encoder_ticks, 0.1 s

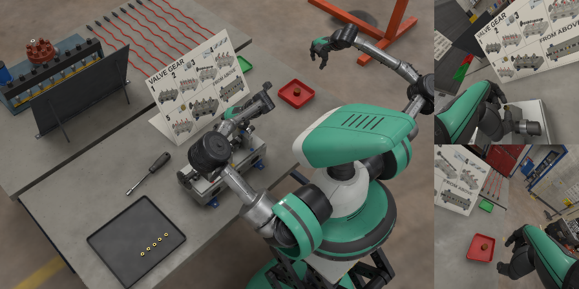R joints 110 87 -75 114 -103 86 -140, 472 -400 250, 0 0 -100, 97 -25 0, 23, tips 15 21 125, 15 73 125, 6 44 74, -10 40 66, -21 39 59. L joints 131 15 -113 104 83 -84 113, 494 0 153, -1 -1 -100, -88 -47 1, 7, tips 18 -31 106, 18 -63 108, 6 -43 74, -10 -41 66, -21 -39 59. Torso joints 227. Base. Camera -263 698 1404, 47 -38 -80, -65 -76 -2
3296,3035,1191,3347,874,3023,457,23,15,21,125,15,73,125,6,44,74,-10,40,66,-21,39,59,3535,2219,765,3227,2997,1097,3338,7,18,-31,106,18,-63,108,6,-43,74,-10,-41,66,-21,-39,59,227,0,0,2048

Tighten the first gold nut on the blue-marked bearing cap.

3299,3034,1194,3346,876,3027,456,23,15,21,125,15,73,125,6,44,74,-10,40,65,-21,39,60,3515,2107,763,3076,3123,936,3555,0,18,-36,106,19,-58,108,6,-43,74,-10,-41,66,-21,-39,59,225,0,0,2048
